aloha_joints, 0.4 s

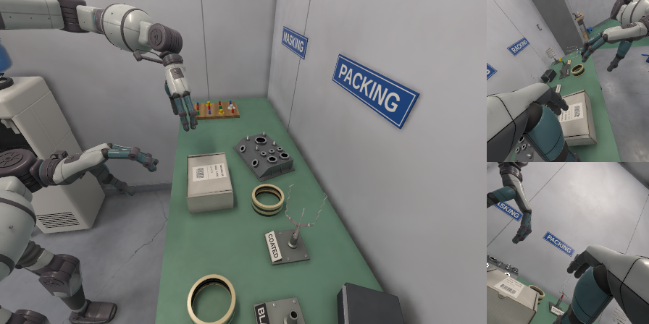R joints 56 23 -96 127 -46 -95 83, 498 123 993, 76 11 -65, 64 9 76, 101, tips 21 -2 153, 30 119 155, 6 119 154. L joints 50 82 -46 113 102 -53 -37, 553 396 1029, 0 0 -100, -55 84 -1, 107, tips 21 6 153, 30 -122 155, 6 -122 155. Torso joints 542. Base. Camera 776 -308 1400, 0 78 -62, 100 2 2
[0.874, 1.432, -0.798, 1.964, 1.784, -0.924, -0.641, 0.90, 0.021, 0.006, 0.153, 0.030, -0.122, 0.155, 0.006, -0.122, 0.155, 0.979, 0.406, -1.670, 2.217, -0.809, -1.665, 1.456, 0.85, 0.021, -0.002, 0.153, 0.030, 0.119, 0.155, 0.006, 0.119, 0.154, 0.542, 0.000, 0.000, 0.000]

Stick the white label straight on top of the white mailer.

[0.873, 1.431, -0.799, 1.964, 1.783, -0.925, -0.639, 1.00, 0.021, 0.014, 0.152, 0.030, -0.130, 0.154, 0.006, -0.131, 0.155, 0.978, 0.404, -1.670, 2.216, -0.810, -1.666, 1.455, 1.00, 0.021, -0.013, 0.152, 0.030, 0.129, 0.154, 0.006, 0.130, 0.154, 0.542, 0.000, 0.000, 0.000]
